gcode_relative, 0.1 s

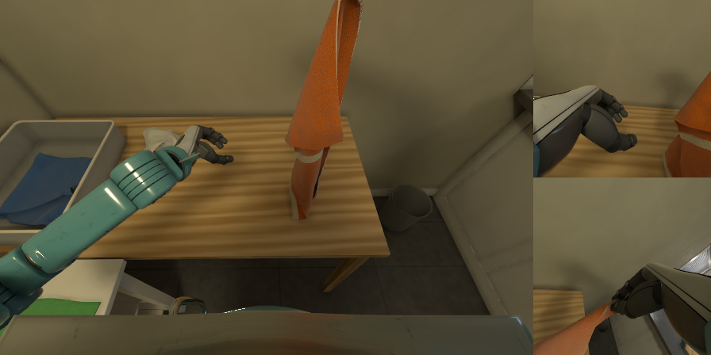R 531 -134 647, 24 -10 -97, 73 -64 24, 0, tips 16 38 125, 22 50 126, 3 46 125. L 465 98 351, 36 -61 -71, -90 -43 -9, 36, tips 15 -22 124, 21 -72 126, 4 -72 125. Base. Head 0 54. Camera 95 0 758, 58 0 -81, 0 -100 0

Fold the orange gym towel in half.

G4 P0
